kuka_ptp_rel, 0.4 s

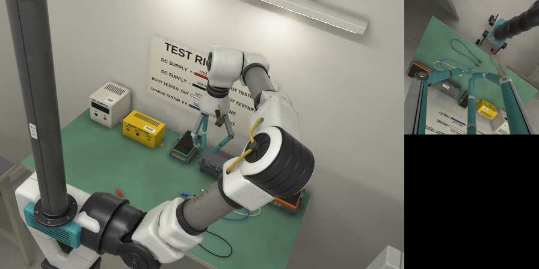R joints -4 148 18 108 -33 79 115, 386 -214 455, 0 0 -100, 0 100 0, 18, tips 0 -31 199, 6 4 200, -6 4 200. Torso joints 391. Base. Camera -391 -391 1233, 71 18 -68, 37 -92 16

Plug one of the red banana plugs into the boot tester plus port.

PTP_REL {A1 0.26, A2 -0.86, A3 -0.66, A4 -0.10, A5 -0.51, A6 0.22, A7 -0.58}
GRIP(17.3)
SET_base({forward 24.8, left 111.6, turn_left -0.11})
